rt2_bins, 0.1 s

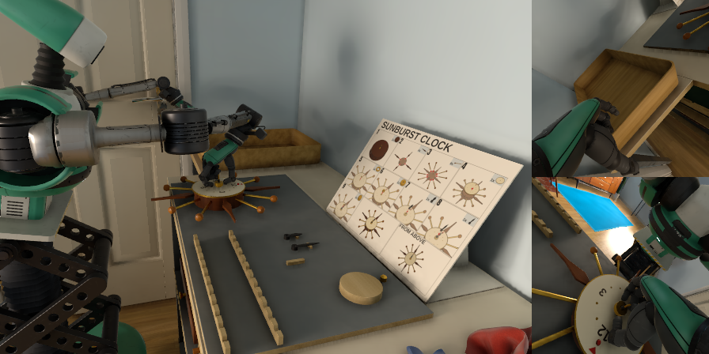R 477 13 55, -1 1 -100, -96 -26 1, 19, tips 17 23 106, 17 70 107, 6 44 74, -10 40 66, -22 39 59. L 464 492 95, -1 1 -100, -97 26 1, 62, tips 15 6 124, 15 -99 125, 6 -43 74, -10 -40 66, -22 -39 60. Base. Camera 291 -984 457, 30 89 -34, 95 -30 3

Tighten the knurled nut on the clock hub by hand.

0 128 128 128 128 128 154 206 128 128 128 128 128 128 128 128 128 128 128 128 128 128 128 128 128 128 128 128 128 90 128 128 128 128 128 128 128 128 128 128 128 128 128 128 128 128 128 128
